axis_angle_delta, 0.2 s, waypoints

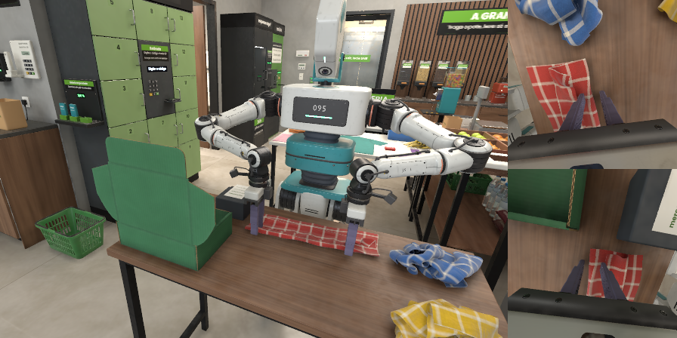R 435 -115 20, 1 0 -100, -100 -5 -1, 39. L 407 191 21, 0 0 -100, 100 6 0, 37. Base. Camera 1186 205 558, -85 -38 -36, -42 91 2

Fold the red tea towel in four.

right position: 0.0 0.0 -0.3
left position: 0.0 0.0 -0.2
base: 0.0 0.0 0.0
